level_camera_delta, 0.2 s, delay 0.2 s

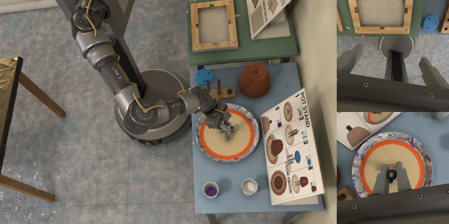R 34 1375 532, 44 88 -20, -40 -2 -92, 15. L -71 1135 1091, 0 100 0, -21 0 -98, 110. Camera 1549, -14 90 40, 99 16 0

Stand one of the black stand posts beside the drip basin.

R504503502502500501485 L501500500
